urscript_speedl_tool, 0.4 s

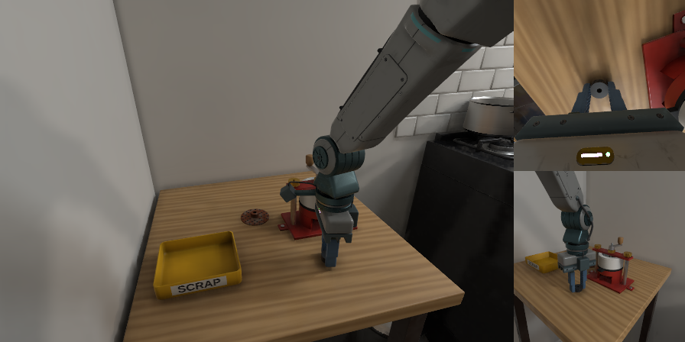R 136 389 436, 0 100 0, 3 0 100, 29. Camera 407, -1 41 91, 100 4 0

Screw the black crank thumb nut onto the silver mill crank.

speedl(in_tool([0.000, 0.024, -0.110, 0.00, 0.00, -0.28]), a=5)
rq_move(206)
